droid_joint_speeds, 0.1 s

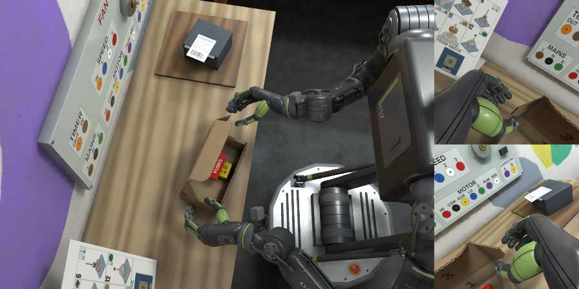R joints -7 14 -36 134 -44 -75 119, 423 -119 930, 78 40 -48, 46 -89 1, 32, tips 15 24 124, 21 71 125, 4 70 125, -13 71 121, -28 73 109. L joints 17 48 -40 119 3 -40 122, 508 137 927, 45 -77 -46, -86 -51 0, 32, tips 15 -23 124, 21 -70 125, 4 -71 125, -12 -71 121, -27 -73 109. Torso joints 434. Base. Camera 461 416 1973, 1 -39 -92, -100 -3 1

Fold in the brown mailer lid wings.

[0.22, -0.12, 0.02, -0.18, 0.09, -0.03, -0.07, 0.66, 0.000, 0.000, 0.000, 0.000, 0.000, 0.000, 0.000, 0.000, 0.000, 0.000, 0.000, 0.000, 0.000, 0.000, 0.000, 0.19, -0.19, -0.09, -0.06, 0.03, -0.17, -0.08, 0.66, 0.000, 0.000, 0.000, 0.000, 0.000, 0.000, 0.000, 0.000, 0.000, 0.000, 0.000, 0.000, 0.000, 0.000, 0.000, 0.000, 0.000, 0.000, 0.00]
